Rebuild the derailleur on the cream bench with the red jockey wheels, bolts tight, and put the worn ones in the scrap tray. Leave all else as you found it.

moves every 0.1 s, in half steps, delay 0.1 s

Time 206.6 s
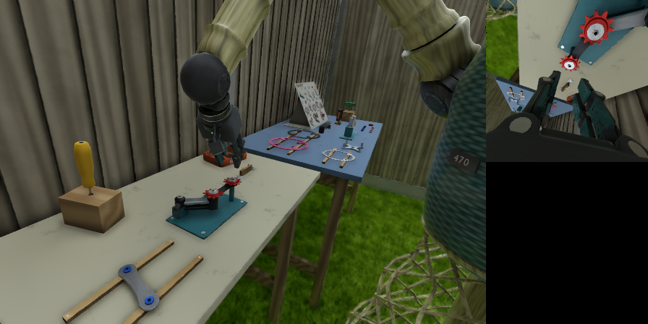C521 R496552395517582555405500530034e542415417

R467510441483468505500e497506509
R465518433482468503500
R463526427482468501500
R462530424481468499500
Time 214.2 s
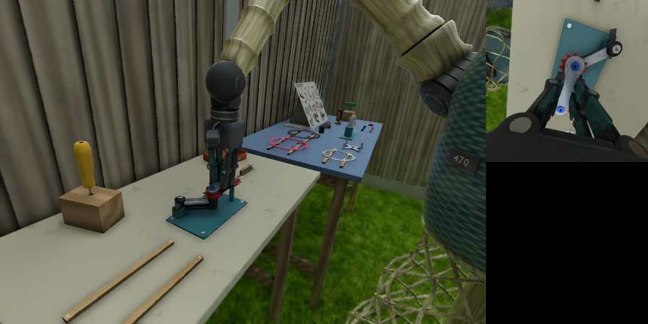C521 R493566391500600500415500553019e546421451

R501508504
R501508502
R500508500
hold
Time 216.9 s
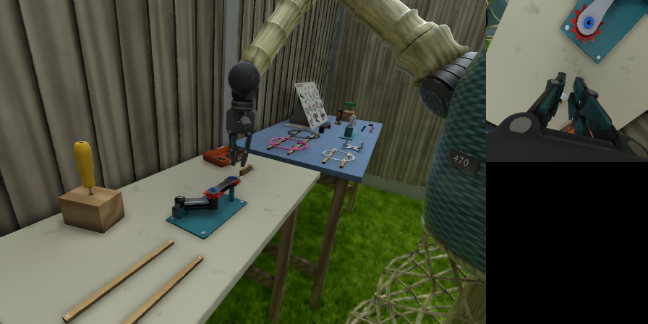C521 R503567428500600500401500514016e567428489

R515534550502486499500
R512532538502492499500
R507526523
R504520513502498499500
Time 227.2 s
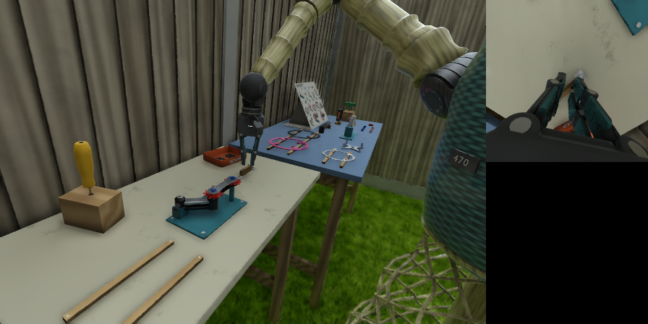C521 R511573446500600499400500504017e578433501

R506518513
R504512505
hold
hold
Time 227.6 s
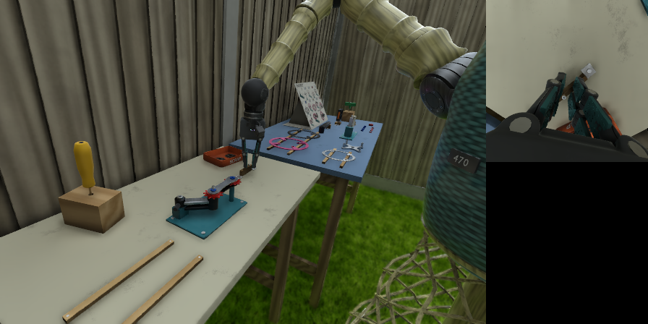C521 R512577450500600500400500503017e579435503

hold
hold
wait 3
R499510502e502508508
R499516504
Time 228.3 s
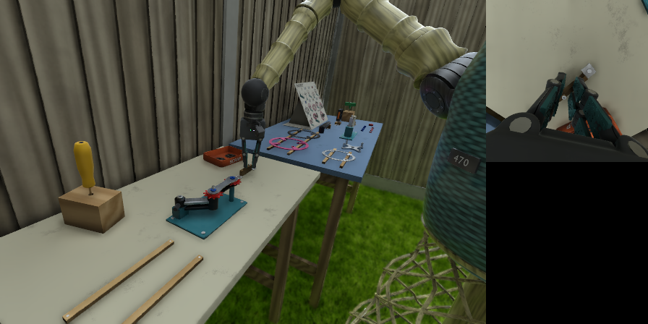C521 R512577450500600500400500503017e578435502

R499518504
R500516500
hold
hold
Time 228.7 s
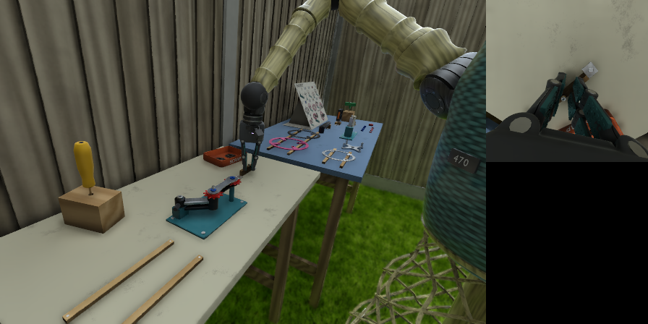C521 R512580451500600500400500503016e577437503

R501508498500500500483
hold
hold
hold
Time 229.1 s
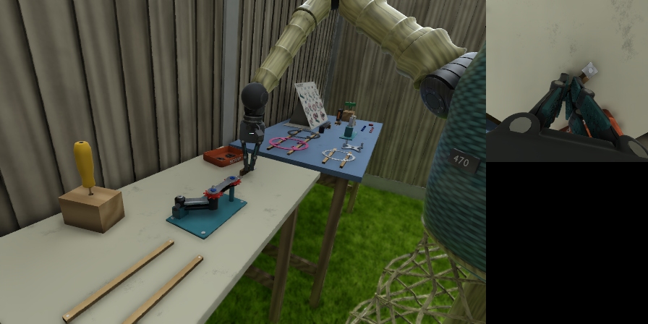C521 R512580451499600500400499503007e577437503

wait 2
R502500499
R502492499
R499482498
R498472494
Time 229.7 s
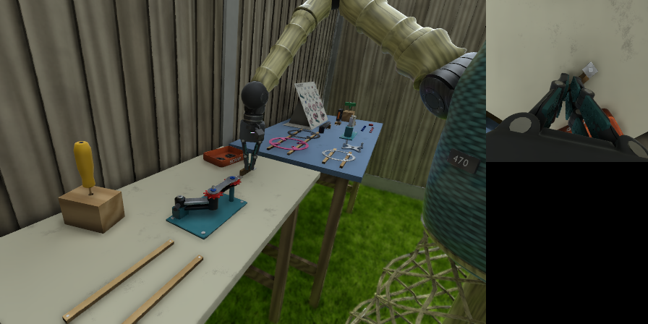C521 R512579451500600500400500503007e578436503

R494460481500502500500e513482496
R488452462500506500500e504476484
R480456435499516498500e477466459
R472460414499524498500e459460439
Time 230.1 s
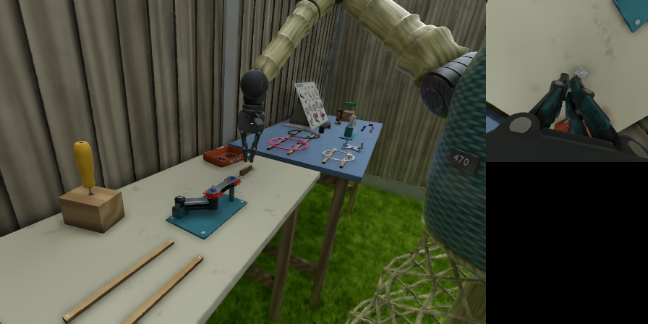C521 R510569445500600500400500507007e580432501

R469464405500526500500e452460431
R468466401500524500500e453464428
R469468403498522501500e455468428
R469468403498522501500e460470429
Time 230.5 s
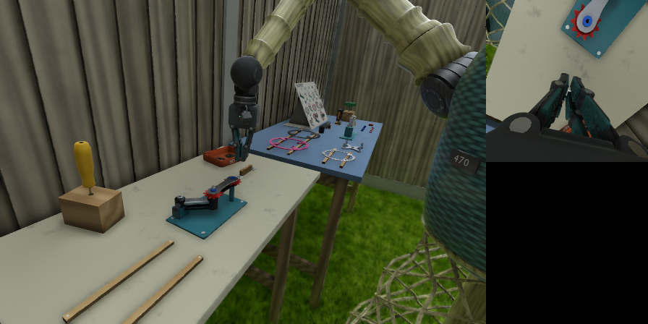C521 R504561424500600501403500525007e569423486

R469470405498524501500e464472429
R473478410498524501500e464478429
R476490422498522501500e468484436
R478500436498520501500e470490442
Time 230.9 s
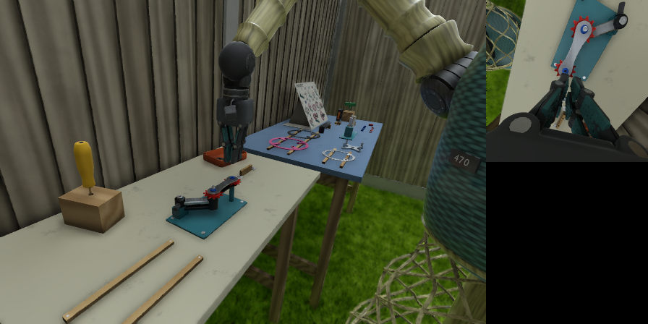C521 R498555403500600500409500542007e560417468

R484514455500514500500e472498454
R491526469501510502500e473504466
R495528485499508502500e482506481
R499522496498504501500e488504489
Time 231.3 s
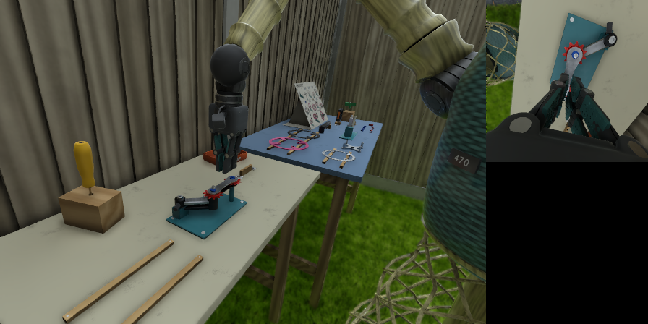C521 R494559394500600500414500551007e553417457

R500514500e495502497
hold
hold
R502500499
hold
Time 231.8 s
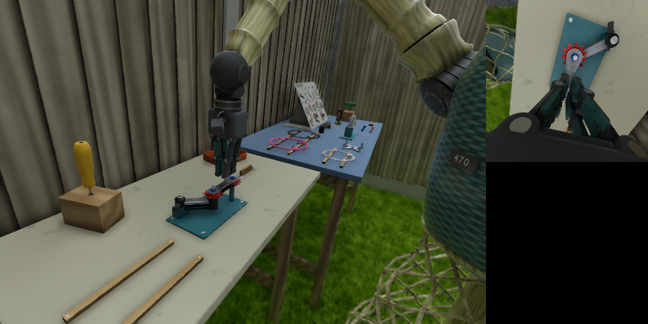C521 R494561394500600500415500552007e551417455

hold
R500502500
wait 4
R506506506
R510510514
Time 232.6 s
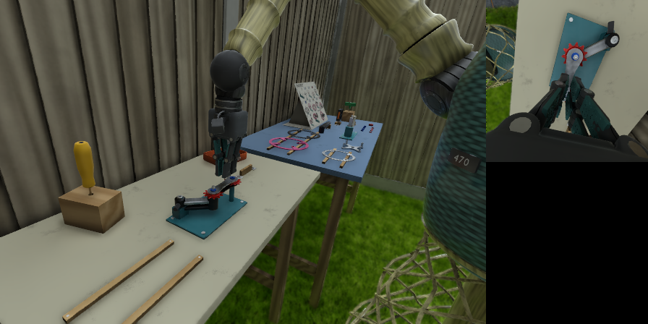C521 R494561394500600500415500552007e551417456

R507508510
R501506504
R500508500
hold
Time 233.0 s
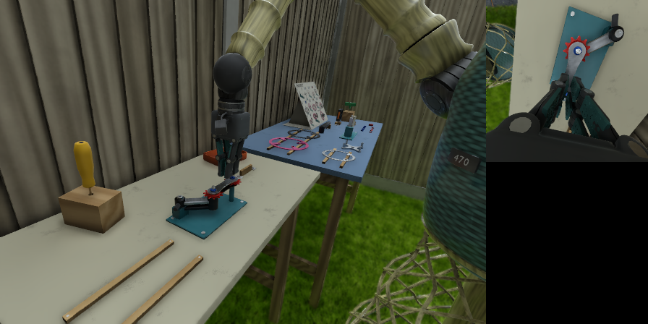C521 R496562396500600500415500552007e552417457

R502506499
hold
R499506498
R499508498
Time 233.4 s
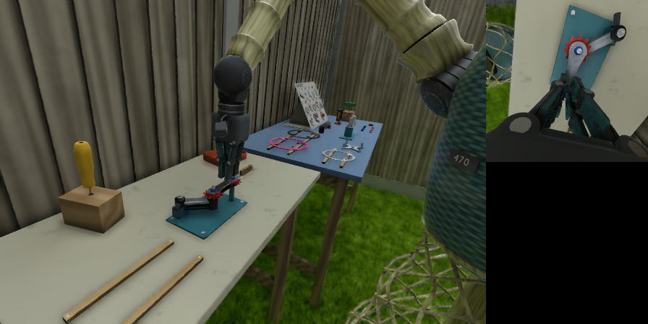C521 R496563396500600500415500552007e551418456

hold
hold
hold
R500504500
R499508498
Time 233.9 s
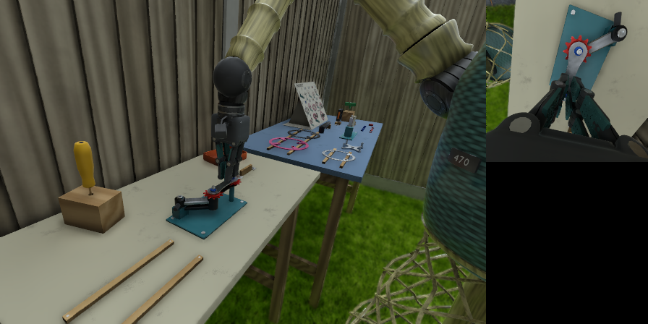C521 R496564396500600500415500552007e550418456

hold
hold
hold
R500502500500500500510
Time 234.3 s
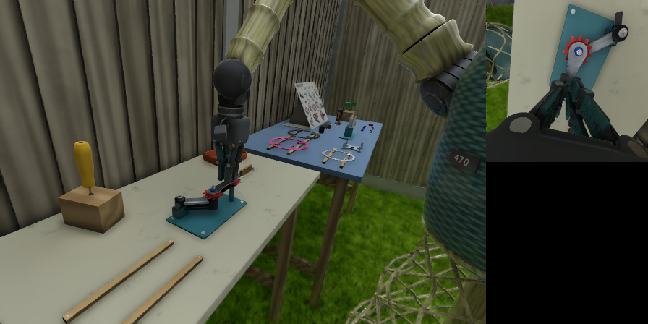C521 R496565396500600500415500552007e550418455

R500502500500500500509
hold
hold
hold
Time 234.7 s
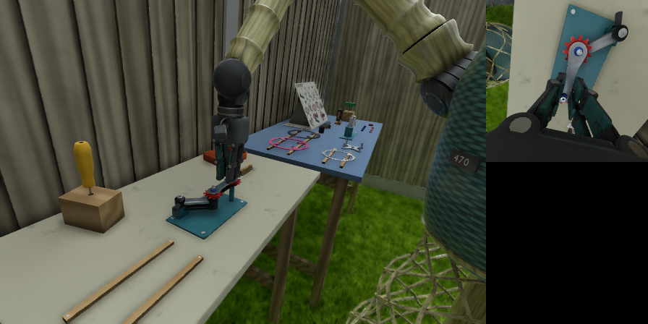C521 R496565396500600500415500552016e550418455

hold
R491472497
R474446491500498500540e522490518
R447438483500494500540e508502514
R424446477500490500540e488512502
